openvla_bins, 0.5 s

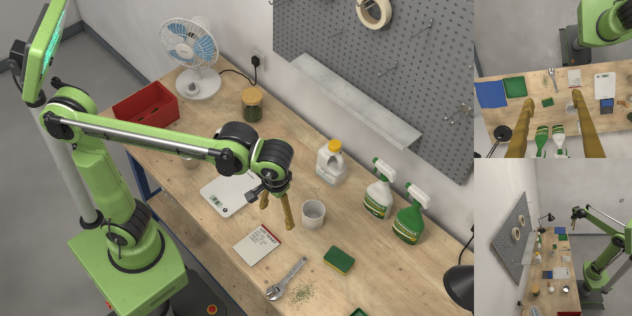R 108 154 1479, 8 59 80, -71 -54 46, 80. Camera 1760, -5 -61 -79

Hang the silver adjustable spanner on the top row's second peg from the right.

147 173 209 130 125 123 155
